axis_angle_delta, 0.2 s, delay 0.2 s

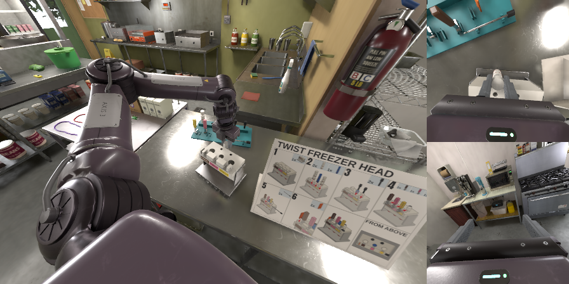R 111 -655 452, 49 -83 -26, -87 -43 -24, 110. L 518 312 145, 19 0 -98, 1 -100 0, 25. Base. Head 40 44. Camera 117 54 612, 55 47 -69, 65 -76 0

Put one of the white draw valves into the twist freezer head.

right position: 0.0 0.0 0.0; rotation: 0.20 -0.98 0.07 0.1
left position: 0.2 0.0 7.1; rotation: 0.18 -0.52 -0.84 0.1; gripper: 0.0
base: 0.0 0.0 0.0
head: -0.1 0.0
